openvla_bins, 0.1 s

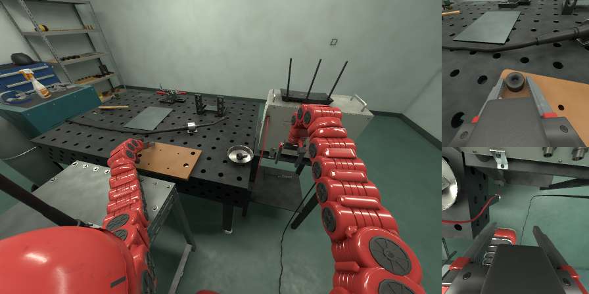R 315 77 711, 0 76 65, 97 17 -19, 80. L -458 -20 936, -7 -11 99, 100 -5 6, 48. Camera 631, 0 -76 -65

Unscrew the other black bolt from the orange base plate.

128 128 129 128 128 128 255 128 128 129 128 115 117 101
